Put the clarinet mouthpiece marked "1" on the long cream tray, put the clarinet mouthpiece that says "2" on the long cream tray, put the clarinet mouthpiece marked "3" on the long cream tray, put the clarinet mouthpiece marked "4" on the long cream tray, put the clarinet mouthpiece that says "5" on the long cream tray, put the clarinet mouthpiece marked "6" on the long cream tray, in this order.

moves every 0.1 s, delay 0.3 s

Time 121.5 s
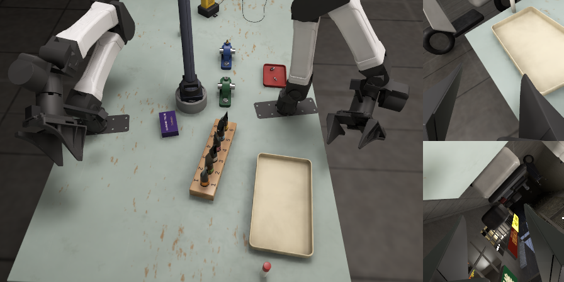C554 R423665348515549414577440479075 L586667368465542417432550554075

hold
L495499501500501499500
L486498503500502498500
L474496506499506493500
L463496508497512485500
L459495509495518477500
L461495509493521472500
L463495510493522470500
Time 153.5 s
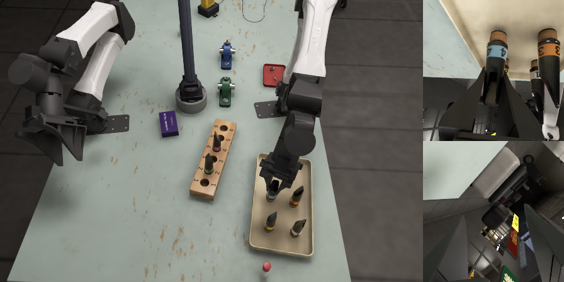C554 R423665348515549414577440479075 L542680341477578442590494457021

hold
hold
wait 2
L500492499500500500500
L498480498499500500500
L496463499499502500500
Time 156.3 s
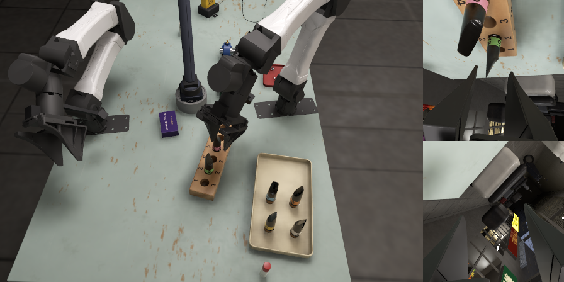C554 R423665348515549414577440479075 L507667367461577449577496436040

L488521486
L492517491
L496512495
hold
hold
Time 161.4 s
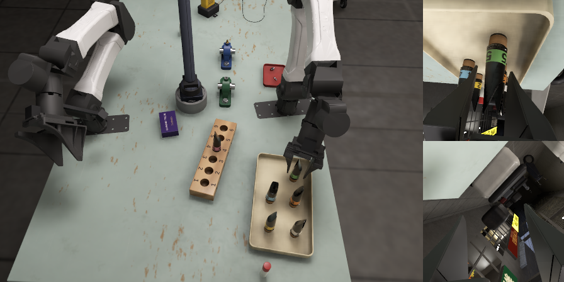C554 R423665348515549414577440479075 L560683356481579441592494461040

L489456528500507500500
L476460534500510500500
L461473538501512500500
L452486537501513501500
L444495534500513501500
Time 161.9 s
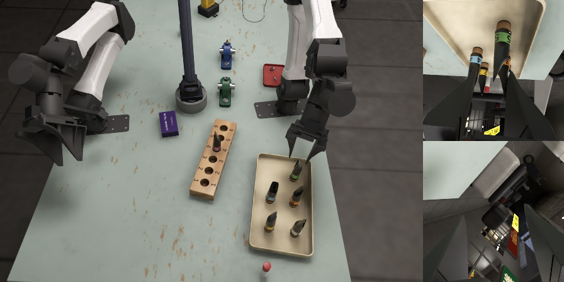C554 R423665348515549414577440479075 L559669363478578442590493457040

L440498531499512502500
L437500532499512502500
L438500531500512502500
L444503528500511502500
L450506523501509501500
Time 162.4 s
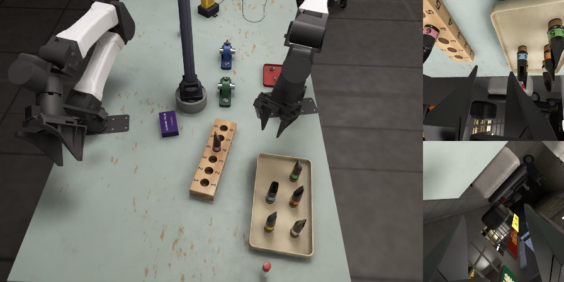C554 R423665348515549414577440479075 L539664376467578447582495442040

L463508514
L475510506500503500500
L487507502
L494505500
hold
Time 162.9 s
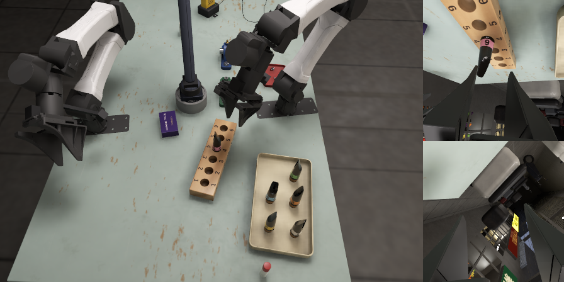C554 R423665348515549414577440479075 L516666386458577452573497431040

hold
L496506496
L491510491
L485516486501501500500
L483521482
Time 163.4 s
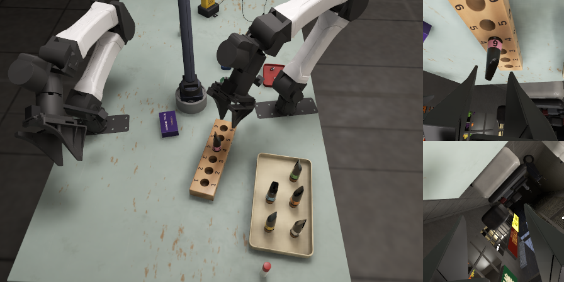C554 R423665348515549414577440479075 L513667386457577452572497431040

L483524482
L486525484
L489521488
L492517491
L496511495
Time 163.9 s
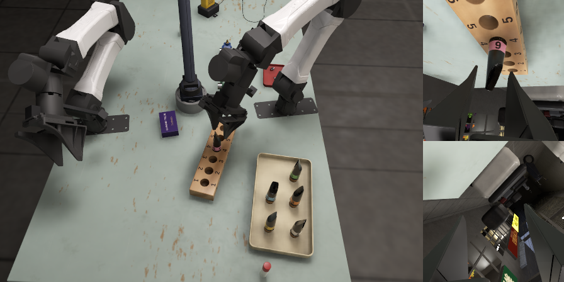C554 R423665348515549414577440479075 L507673381457577453571497430040

hold
hold
hold
L500503499500500500478
hold
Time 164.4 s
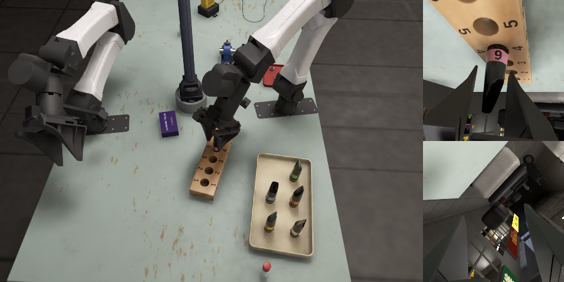C554 R423665348515549414577440479075 L504679377457577453572497430040

hold
L501502500500500499493
hold
hold
hold
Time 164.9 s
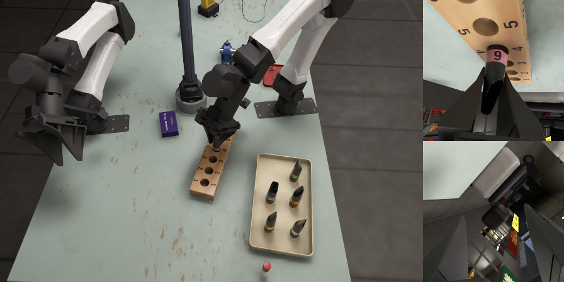C554 R423665348515549414577440479075 L504679377457577453572497430021

hold
L501493499500500500500
L501483499
L503468498499498501500
L509460496499496501500
L526466489500490500500
L544479481500483500500
L555493474500479500500
L556499472499478501500
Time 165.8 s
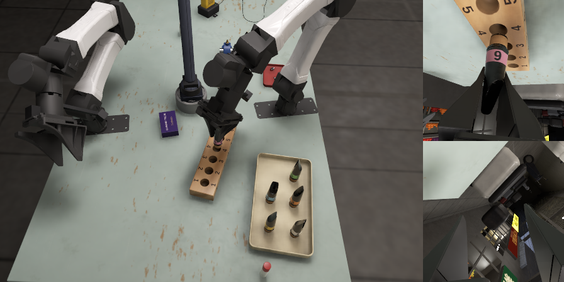C554 R423665348515549414577440479075 L505670376458577451573497432021

L557505472500477500500
L559510474500477500500
L555516476501479499500
L548520479501481499500
L533521484500487500500
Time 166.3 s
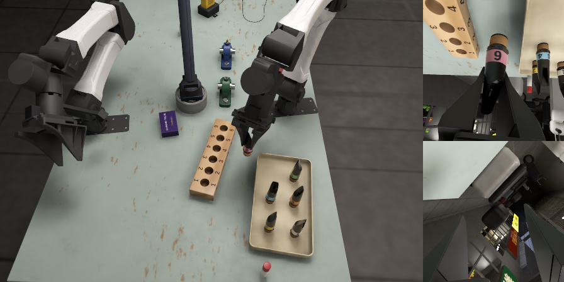C554 R423665348515549414577440479075 L529668366475577441591497458021

L519520490500492500500
L509514495
hold
hold
hold
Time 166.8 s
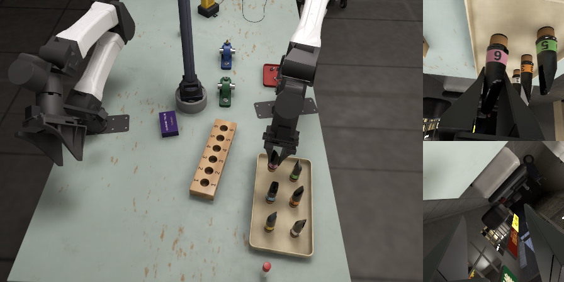C554 R423665348515549414577440479075 L545676359489578438598496478021

L500506499
L500510498
L501513498
L501513499
L500511499
L500508499
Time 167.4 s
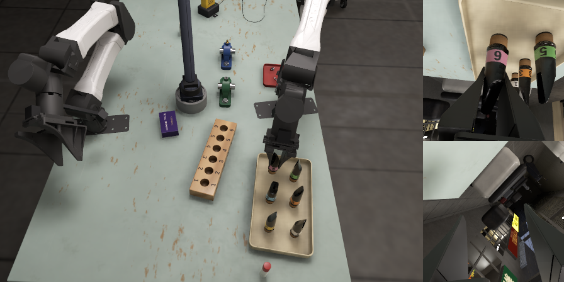C554 R423665348515549414577440479075 L545678359490578438598496479021

L500505498
L500503499500500500519
L500502500500500500500
L500502500
hold
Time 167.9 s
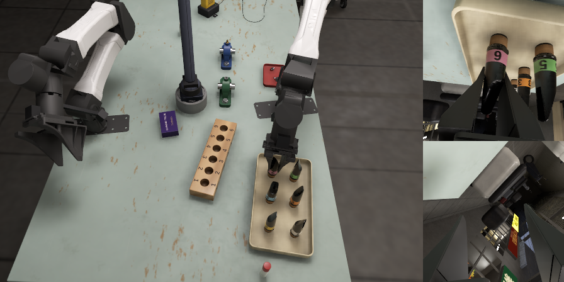C554 R423665348515549414577440479075 L545682358490578438598496479021

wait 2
L500494503500500500500
L501485506499500500500
L504472511
L505462516
L505454520
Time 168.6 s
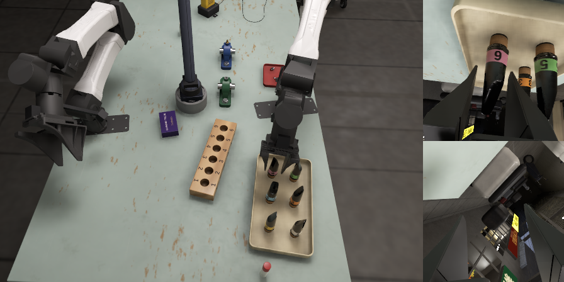C554 R423665348515549414577440479075 L545682359490578438598496479040

L506451523499500501535
L505453522
L505458519
L503468514
L503477510
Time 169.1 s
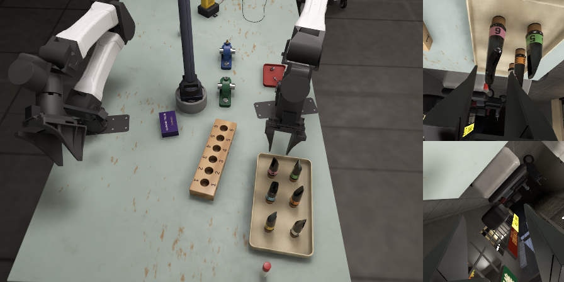C554 R423665348515549414577440479075 L547667365489577437598496479049

L502487506
hold
hold
hold
hold
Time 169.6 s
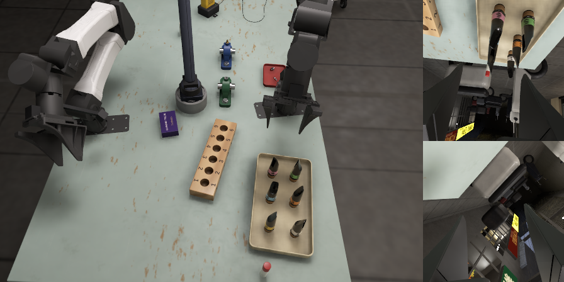C554 R423665348515549414577440479075 L548654371489577437598497479075

hold
hold
hold
hold
hold
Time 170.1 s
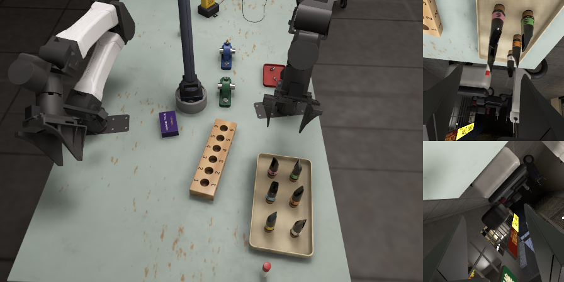C554 R423665348515549414577440479075 L548654371489577437598497479075

hold
hold
hold
hold
hold
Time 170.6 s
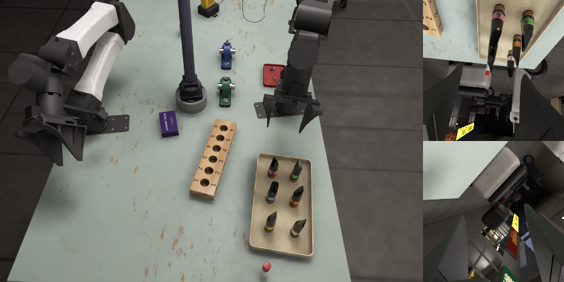C554 R423665348515549414577440479075 L548654371489577437598497479075

done
